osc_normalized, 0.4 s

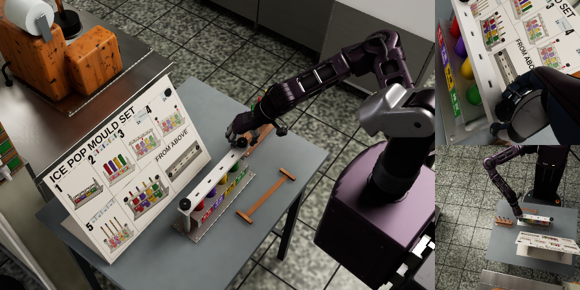R 473 -134 148, 0 0 -100, 71 70 0, 38, tips 12 14 104, 18 65 106, 4 65 106, -10 64 102, -23 66 92. Base. Camera -35 510 1220, 41 -44 -80, -72 -69 1

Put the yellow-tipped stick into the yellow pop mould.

[0.009, -0.011, 0.171, 0.000, 0.000, 0.000, 0.07, 0.000, 0.000, 0.000, 0.000, 0.000, 0.000, 0.000, 0.000, 0.000, 0.000, 0.000, 0.000, 0.000, 0.000, 0.000, 0.000, 0.000, 0.000]
